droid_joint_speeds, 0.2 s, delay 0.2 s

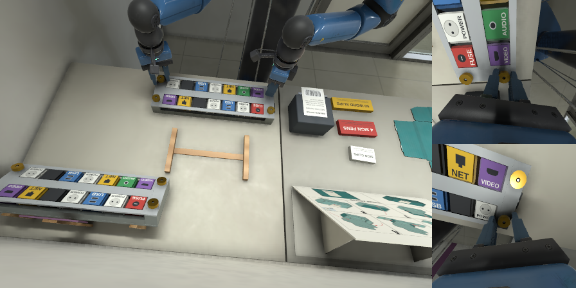R joints 7 -13 120 0 -107 127, 347 -247 60, 0 0 -100, 73 -69 0, 34. L joints -37 -30 132 0 -102 133, 215 113 60, 0 0 -100, -100 -9 0, 24. Torso joints 723. Base. Camera 737 106 644, -39 -12 -91, -42 91 6

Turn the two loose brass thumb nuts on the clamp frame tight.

[0.00, -0.01, 0.00, 0.00, 0.01, -2.22, 0.64, -0.01, 0.01, 0.00, -0.01, -0.01, -2.25, 0.86, 0.000, 0.000, 0.000, 0.00]
